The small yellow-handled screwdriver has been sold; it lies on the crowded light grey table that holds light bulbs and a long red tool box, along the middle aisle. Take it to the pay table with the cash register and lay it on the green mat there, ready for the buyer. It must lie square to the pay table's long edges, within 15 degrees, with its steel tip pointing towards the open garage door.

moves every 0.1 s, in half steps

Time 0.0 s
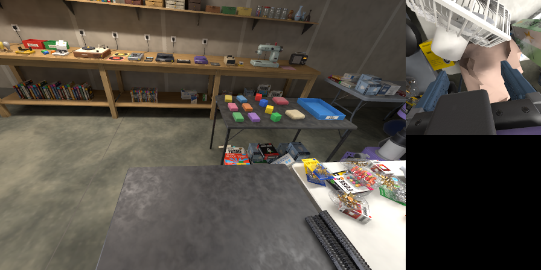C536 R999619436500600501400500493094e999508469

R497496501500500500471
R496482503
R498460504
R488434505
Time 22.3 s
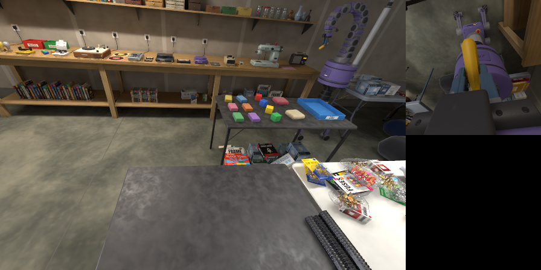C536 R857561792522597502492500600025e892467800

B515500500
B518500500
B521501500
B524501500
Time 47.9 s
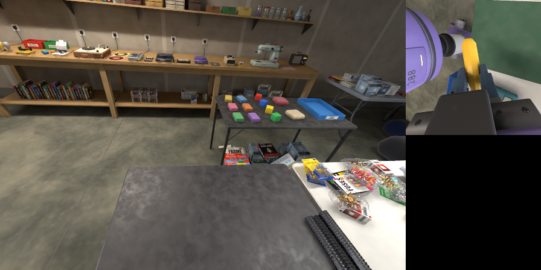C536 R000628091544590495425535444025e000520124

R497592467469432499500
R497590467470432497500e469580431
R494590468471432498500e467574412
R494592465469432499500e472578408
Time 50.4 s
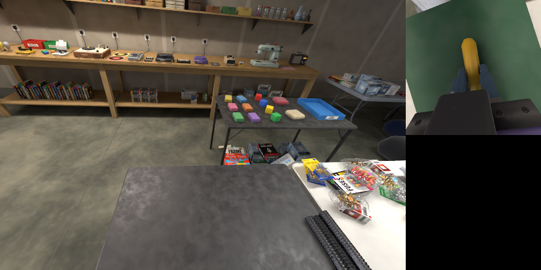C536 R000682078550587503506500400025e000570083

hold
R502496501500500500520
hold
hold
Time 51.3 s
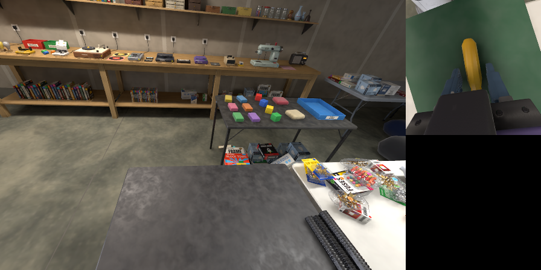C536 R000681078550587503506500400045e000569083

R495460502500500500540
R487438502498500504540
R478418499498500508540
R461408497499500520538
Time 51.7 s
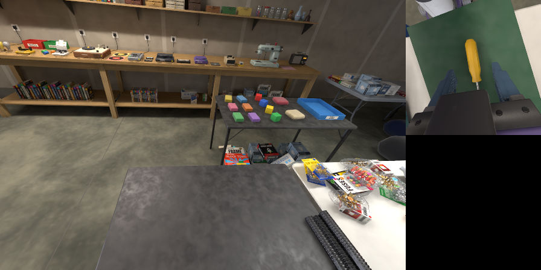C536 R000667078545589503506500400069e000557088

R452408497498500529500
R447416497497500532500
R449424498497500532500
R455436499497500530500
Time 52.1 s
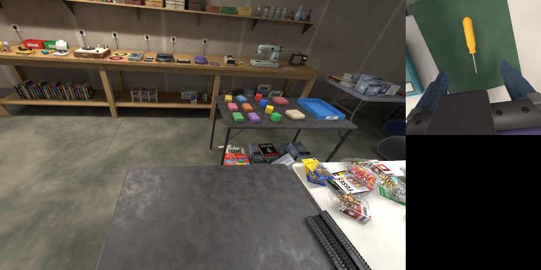C536 R000650077522598502507500400094e000535094

R469452499498500521500
R480472499498502512500
hold
hold
hold
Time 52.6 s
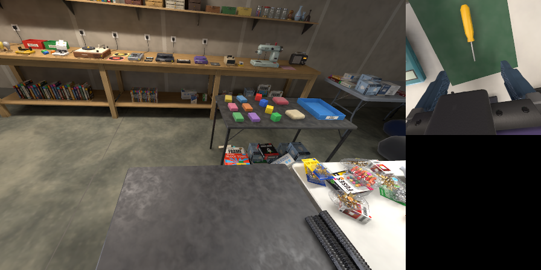C536 R000646076514599501506500400094e000528094

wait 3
R504496500
hold
hold
R502498501
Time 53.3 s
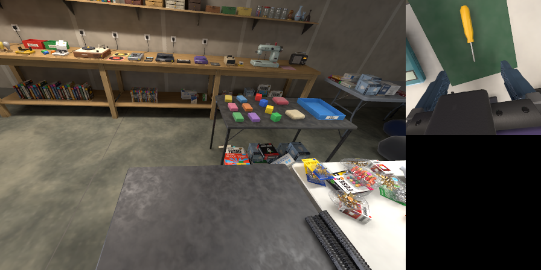C536 R000646076514599501506500400094e000528094

hold
hold
hold
hold
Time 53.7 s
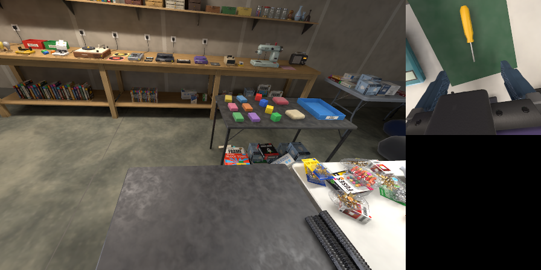C536 R000646076514599501506500400094e000528094

hold
hold
hold
hold
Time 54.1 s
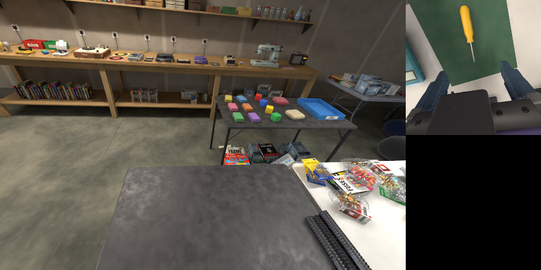C536 R000646076514599501506500400094e000528094

done
